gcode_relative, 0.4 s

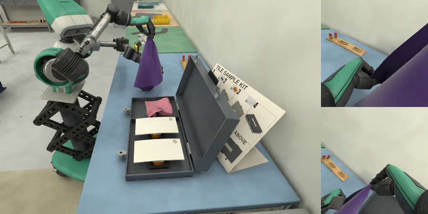R 541 -95 359, 48 14 -87, 83 24 50, 0, tips 14 44 124, 21 50 126, 5 50 126, -13 47 122, -27 49 110. L 597 -66 134, 49 -65 -57, -80 -60 1, 0, tips 15 -39 126, 22 -51 126, 4 -50 125, -13 -47 122, -27 -50 109. Base. Camera 516 -1112 627, 6 81 -58, 100 -8 0

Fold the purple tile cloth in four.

T2 M100 (thumb) 3.0 -16.0 -10.8
T2 M100 (index) -1.6 10.0 -4.9
T2 M100 (middle) 0.9 4.3 -2.5
